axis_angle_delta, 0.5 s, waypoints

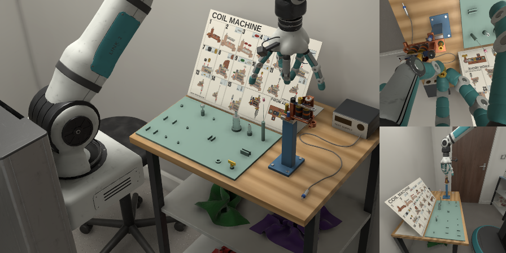R 672 -100 291, 0 1 -100, 86 51 1, 5, tips 0 -11 146, 89 -29 145, 6 8 147, -7 9 146, -89 -29 145. Base. Camera -444 -944 1162, 54 60 -59, 71 -70 -6

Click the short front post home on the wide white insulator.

position: 0.3 -6.6 -1.6; rotation: 0.04 -0.01 -1.00 5.5; gripper: 0.0; thumb: 0.0 2.0 -1.4; index: 0.0 0.0 0.0; middle: -1.2 -1.5 -1.2; ring: 1.1 -1.3 -1.1; little: 0.0 0.0 0.0
base: 0.0 0.0 0.0
